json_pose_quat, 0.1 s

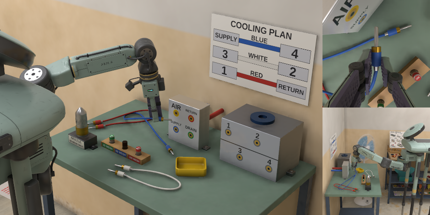R 776 -14 122, 13 -7 -99, -81 -59 -7, 14. Base. Camera -546 -1005 917, 73 54 -42, 59 -81 0
{"arm": {"position": [0.776, -0.014, 0.122], "rotation": [0.001, -0.888, 0.455, -0.073], "gripper": 0.014}, "base": [0.000, 0.000, 0.000]}

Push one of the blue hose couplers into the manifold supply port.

{"arm": {"position": [0.773, -0.029, 0.112], "rotation": [0.001, -0.940, 0.330, -0.082], "gripper": 0.000}}
